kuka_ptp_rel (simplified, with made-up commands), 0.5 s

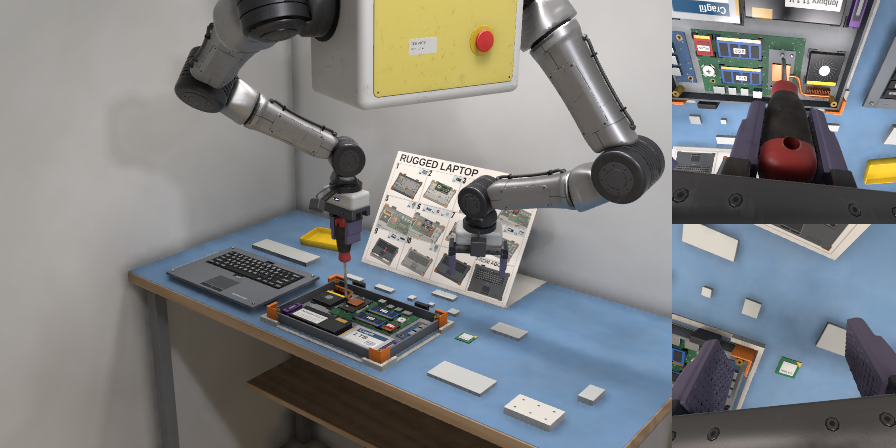R joints -36 20 -12 114 0 -69 60, 171 -282 119, 14 -11 -98, -61 -79 0, 94. L joints 65 3 -124 95 58 -61 -147, 316 -39 193, 0 1 -100, 97 26 1, 31. Torso joints 655. Base. Camera -1155 753 829, 83 -43 -34, -47 -88 -1

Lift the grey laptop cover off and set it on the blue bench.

L: PTP_REL {A1 -0.13, A2 -0.15, A3 -0.28, A4 -0.26, A5 -0.35, A6 0.33, A7 -1.44}
L: GRIP(22.2)
